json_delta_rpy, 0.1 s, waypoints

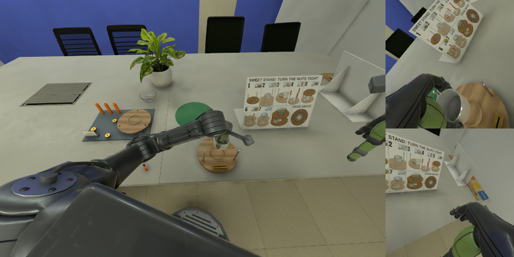R 419 -324 334, -1 1 -100, 87 -50 -1, 96, tips 15 -12 123, 21 106 124, 4 106 125, -13 107 122, -28 104 102. L 440 14 153, -1 0 -100, -98 21 1, 61, tips 15 -10 124, 24 -85 125, 6 -86 125, -10 -43 56, -22 -41 51. Base. Head 20 50. Camera 95 23 623, 60 22 -77, 34 -94 0

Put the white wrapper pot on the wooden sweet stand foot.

{"right": {"position": {"x": -0.1, "y": 0.6, "z": 0.1}, "rotation": {"roll": -0.2, "pitch": -0.1, "yaw": 0.3}}, "left": {"position": {"x": -0.7, "y": -10.6, "z": -61.2}, "rotation": {"roll": -0.5, "pitch": -0.1, "yaw": -3.4}, "grip": 0.48, "thumb": {"thumb_x": 1.3, "thumb_y": -18.3, "thumb_z": -1.9}, "index": {"index_x": -0.7, "index_y": 8.9, "index_z": -0.8}, "middle": {"middle_x": 0.1, "middle_y": 10.0, "middle_z": -2.0}, "ring": {"ring_x": -0.1, "ring_y": -0.3, "ring_z": -0.2}, "little": {"little_x": 1.1, "little_y": 1.7, "little_z": 1.5}}, "head": {"pan": 0.0, "tilt": -0.4}}
